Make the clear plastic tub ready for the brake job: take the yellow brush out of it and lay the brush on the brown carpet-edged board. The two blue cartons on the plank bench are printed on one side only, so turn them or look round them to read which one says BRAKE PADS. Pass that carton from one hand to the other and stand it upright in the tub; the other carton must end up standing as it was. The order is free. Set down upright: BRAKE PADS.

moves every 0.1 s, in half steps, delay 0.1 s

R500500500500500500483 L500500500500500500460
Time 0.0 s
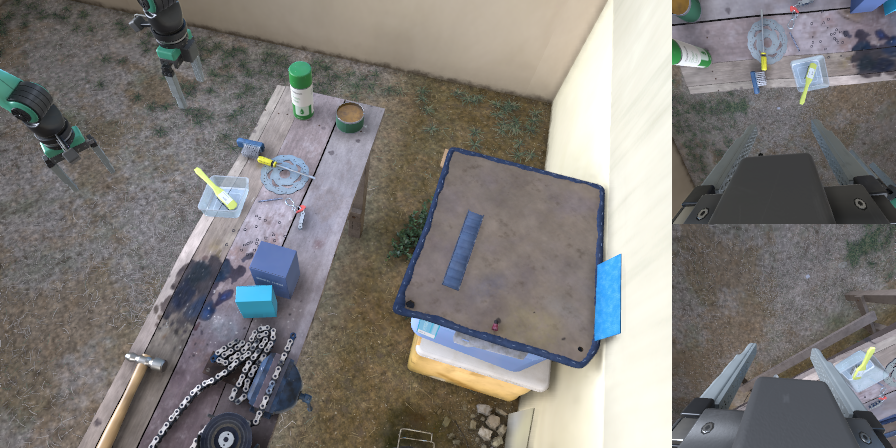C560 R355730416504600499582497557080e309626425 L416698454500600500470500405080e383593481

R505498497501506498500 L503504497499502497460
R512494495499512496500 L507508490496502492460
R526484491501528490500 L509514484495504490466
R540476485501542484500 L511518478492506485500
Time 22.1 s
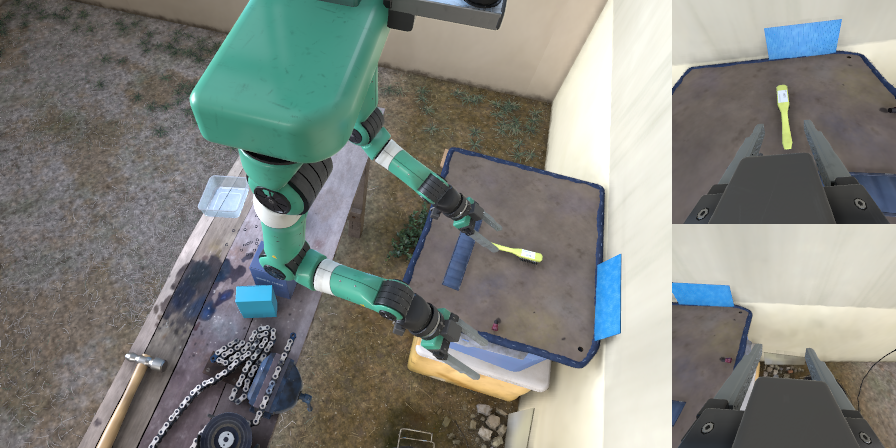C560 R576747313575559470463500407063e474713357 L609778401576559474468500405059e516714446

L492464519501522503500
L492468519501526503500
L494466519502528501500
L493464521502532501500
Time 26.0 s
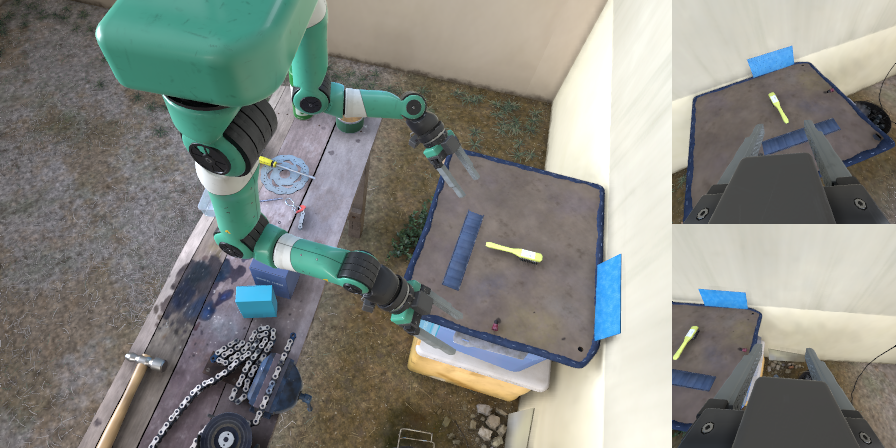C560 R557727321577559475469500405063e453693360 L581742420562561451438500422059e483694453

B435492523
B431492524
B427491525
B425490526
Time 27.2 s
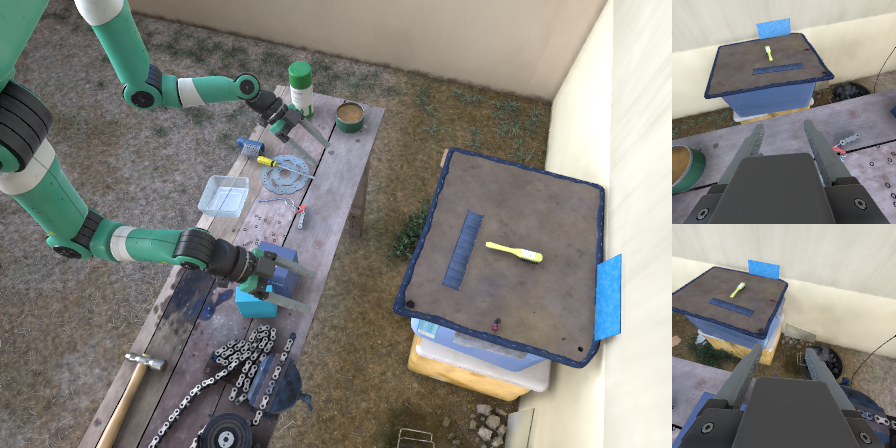C560 R484727343580559491489500401063e375693358 L487743444571561465456500410059e385694456

B434492523
B439493522
B444493520
B449494518
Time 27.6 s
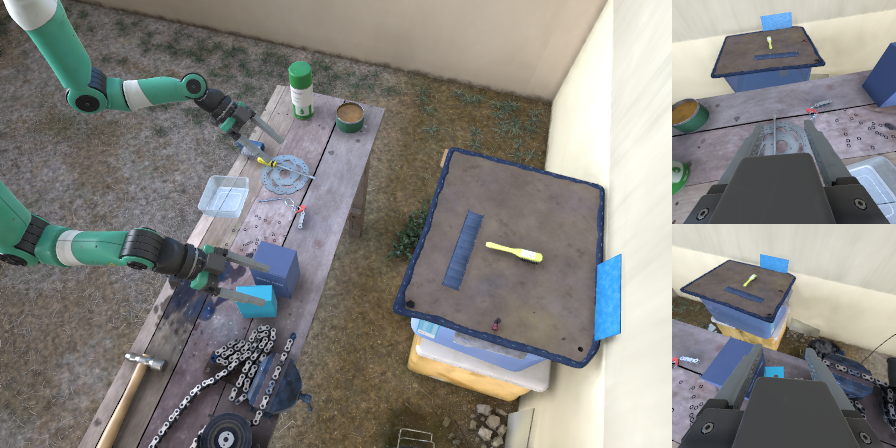C560 R461727346581559497496500400063e351693355 L457743448573561470462500408059e354694453

B454494516
B460495513
B467496511
B475498509
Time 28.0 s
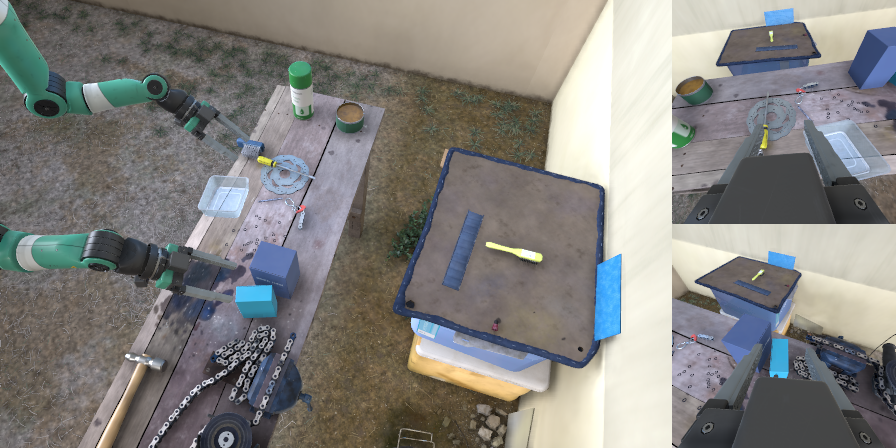C560 R445727348581559500500500400063e334693351 L436743449574561473466500406059e333694449

B482498507
B489499504
hold
hold
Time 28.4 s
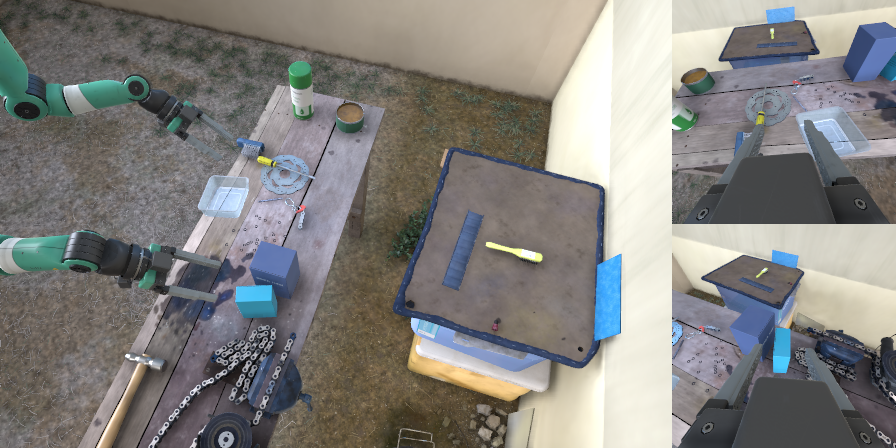C560 R438727348581559502502500400063e327693349 L427743449575561475468500405059e324694447

hold
hold
hold
hold
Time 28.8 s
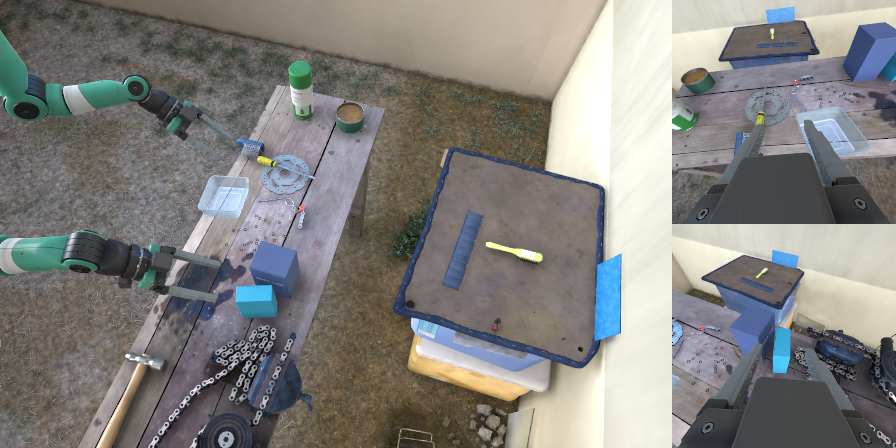C560 R438727348581559502502500400063e327693349 L428743449575561475468500405059e324694447

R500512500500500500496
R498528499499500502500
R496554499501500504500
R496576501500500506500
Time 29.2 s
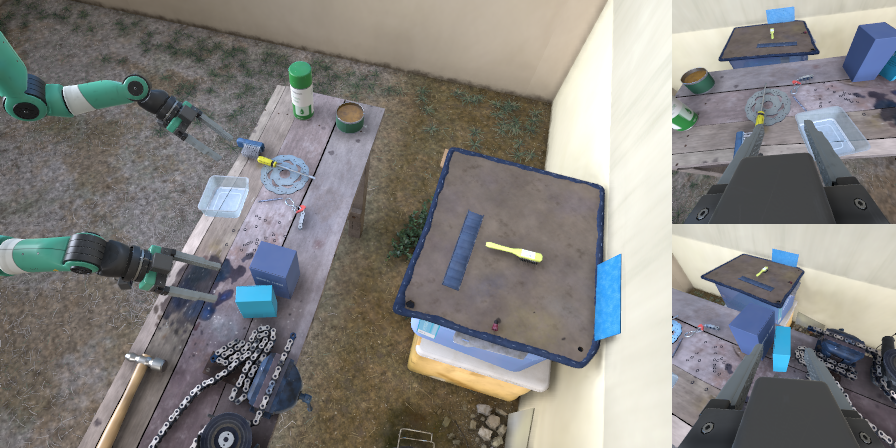C560 R438729348581559502503500400059e327693349 L427743449575561475468500405059e324694447

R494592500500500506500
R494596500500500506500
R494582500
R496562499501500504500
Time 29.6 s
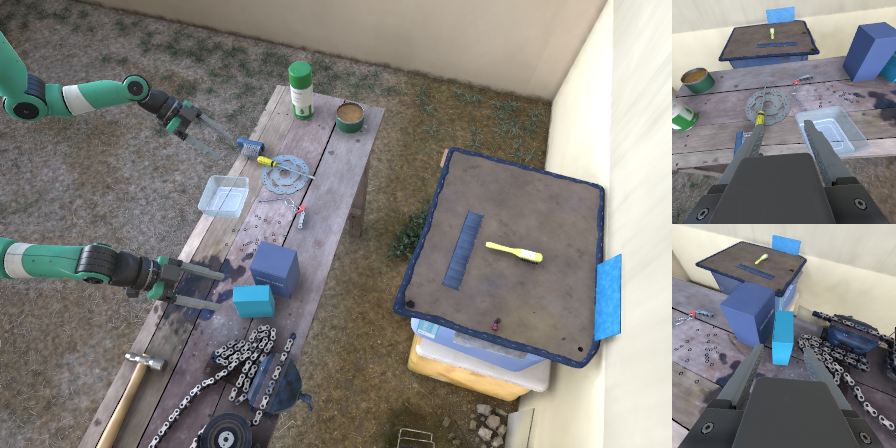C560 R437743348579562502503500400059e328693349 L427743449575561475468500405059e324694447

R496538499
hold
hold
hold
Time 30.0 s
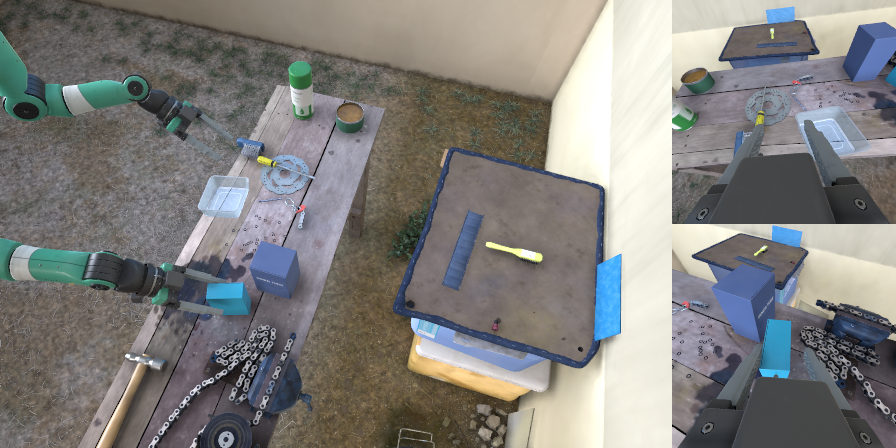C560 R437749348578563502503501400059e330694349 L427743449575561475468500405059e324694447

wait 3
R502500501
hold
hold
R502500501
